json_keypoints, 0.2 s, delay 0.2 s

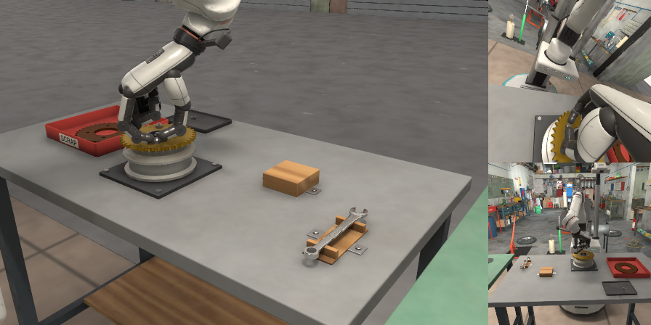R 533 -20 80, 0 0 -100, -87 49 0, 0, tips 24 50 154, 26 80 156, 9 63 89, -14 61 80, -32 60 73. Base. Camera 18 -751 409, 66 64 -39, 69 -73 -1
{"arm": {"points": [533.2, -19.6, 200.0, 541.7, -24.9, 80.0, 524.2, -15.1, 80.0], "thumb": [23.5, 50.4, 153.8], "index": [26.0, 80.0, 156.2], "middle": [9.5, 63.4, 89.4], "ring": [-13.6, 60.5, 79.6], "little": [-31.6, 59.7, 72.8]}, "base": [0.0, 0.0, 0.000]}

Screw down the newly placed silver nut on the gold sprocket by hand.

{"arm": {"points": [533.7, -20.7, 198.1, 547.5, -28.3, 78.1, 520.1, -13.0, 78.1], "thumb": [24.0, 43.7, 154.4], "index": [24.4, 91.7, 156.0], "middle": [9.4, 61.9, 97.4], "ring": [-14.6, 58.5, 84.6], "little": [-31.1, 58.2, 76.9]}, "base": [0.1, 0.0, 0.000]}
